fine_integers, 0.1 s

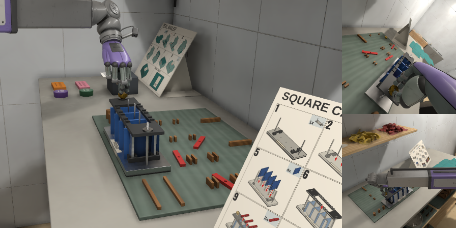R 656 268 946, 1 0 -100, -3 -100 0, 11, tips 13 34 122, 24 60 122, 6 60 122, -8 31 78, -19 32 71. Base. Camera 300 -744 1229, 43 84 -32, 90 -44 4
65636,26767,94643,-31394,528,-119,1065,1339,3440,12233,2428,6023,12244,635,5987,12247,-820,3145,7784,-1859,3189,7073,0,0,0

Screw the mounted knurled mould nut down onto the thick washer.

65731,26775,94967,-31322,-2550,47,1488,1627,3052,12346,2424,6124,12244,627,5996,12244,-825,3118,7747,-1821,3201,7089,6,-8,1
